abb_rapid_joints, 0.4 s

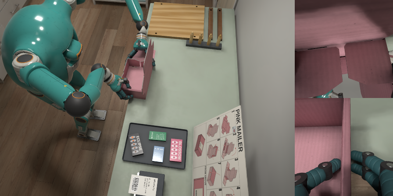R joints 110 58 -106 134 -141 72 25, 461 -118 31, 56 5 -82, 3 -100 -4, 13, tips 0 -12 141, 12 18 146, -12 18 145. L joints 90 71 -96 103 -6 27 -30, 482 80 38, 7 -88 -46, 98 -1 18, 126, tips 0 84 141, 12 -83 141, -12 -82 141. Torso joints 423. Base. Camera 692 -752 1095, -11 50 -86, 99 16 -3
T_ROB_R: MoveAbsJ [109.6,58.2,-105.6,134.1,-141.2,71.5,25.1], vmax, fine, tool0;
T_ROB_R: g_MoveTo 13.0;
T_ROB_R: Set_thumb [0.0,-12.5,141.1];
T_ROB_R: Set_index [11.5,17.8,146.1];
T_ROB_R: Set_middle [-11.5,17.6,145.4];
T_ROB_L: MoveAbsJ [89.5,71.0,-96.1,102.5,-5.5,27.3,-30.1], vmax, fine, tool0;
T_ROB_L: g_MoveTo 126.1;
T_ROB_L: Set_thumb [0.0,83.7,140.5];
T_ROB_L: Set_index [11.5,-83.3,141.1];
T_ROB_L: Set_middle [-11.5,-82.0,141.5];
Set_torso [423.5];
Set_base [0.0,0.0,0.0];

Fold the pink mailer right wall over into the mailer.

T_ROB_R: MoveAbsJ [109.5,58.5,-105.5,134.2,-141.2,71.8,25.4], vmax, fine, tool0;
T_ROB_R: g_MoveTo 0.1;
T_ROB_R: Set_thumb [0.0,6.4,132.4];
T_ROB_R: Set_index [11.5,-2.4,137.2];
T_ROB_R: Set_middle [-11.5,-1.7,137.4];
T_ROB_L: MoveAbsJ [89.5,70.9,-96.0,102.5,-5.5,27.2,-30.1], vmax, fine, tool0;
T_ROB_L: Set_thumb [0.0,80.2,142.2];
T_ROB_L: Set_index [11.5,-78.6,143.4];
T_ROB_L: Set_middle [-11.5,-80.9,142.1];
Set_base [0.2,0.0,0.0];
